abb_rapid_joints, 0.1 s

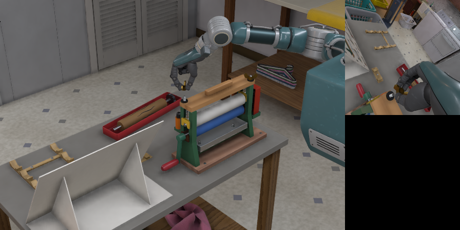R joints 75 31 -72 89 61 -66 27, 636 -9 300, 1 0 -100, 86 51 1, 8, tips 15 36 124, 24 58 125, 7 60 125, -10 42 58, -21 41 53. Torso joints 797. Base. Camera -491 1057 1116, 64 -57 -51, -67 -74 -1
MoveAbsJ [75.1,30.8,-71.9,89.3,60.6,-66.0,26.5], vmax, fine, tool0;
g_MoveTo 7.9;
Set_thumb [15.5,36.2,124.1];
Set_index [23.9,57.8,125.0];
Set_middle [6.5,60.4,125.2];
Set_ring [-9.7,41.8,58.4];
Set_little [-21.3,40.9,53.1];
Set_torso [796.7];
Set_base [0.0,0.0,0.0];

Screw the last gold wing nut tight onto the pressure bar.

MoveAbsJ [74.1,31.1,-72.2,89.9,59.2,-65.0,27.0], vmax, fine, tool0;
g_MoveTo 0.0;
Set_thumb [15.3,42.1,122.3];
Set_index [23.4,55.5,124.2];
Set_middle [6.0,56.8,124.4];
Set_ring [-9.9,41.2,58.9];
Set_little [-21.0,40.9,53.1];
Set_base [-0.1,0.0,0.0];
